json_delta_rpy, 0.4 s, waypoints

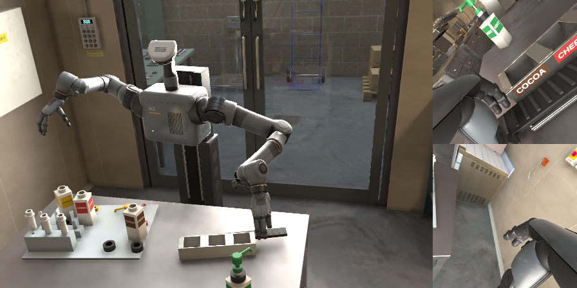R 336 -462 1143, 0 1 -100, 90 -44 0, 96, tips 17 -13 122, 29 106 123, 6 107 125, -18 107 121. L 447 558 904, 2 10 -99, -90 -44 -7, 46, tips 17 -15 124, 26 -78 125, 6 -78 125, -13 -40 66. Base. Camera 1690 1039 1906, -80 -41 -43, -42 90 -7

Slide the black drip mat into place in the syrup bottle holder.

{"right": {"position": {"x": -0.2, "y": 0.1, "z": 0.4}, "thumb": {"thumb_x": 0.0, "thumb_y": 0.1, "thumb_z": 0.0}}, "left": {"position": {"x": 0.3, "y": 0.2, "z": 21.9}, "thumb": {"thumb_x": 0.2, "thumb_y": 0.6, "thumb_z": 0.0}, "index": {"index_x": -0.4, "index_y": 0.3, "index_z": 0.0}, "middle": {"middle_x": 0.0, "middle_y": -0.1, "middle_z": 0.0}, "ring": {"ring_x": 0.0, "ring_y": 0.1, "ring_z": 0.8}}, "base": {"forward": -0.1, "left": 0.0, "turn_left": 0.0}}
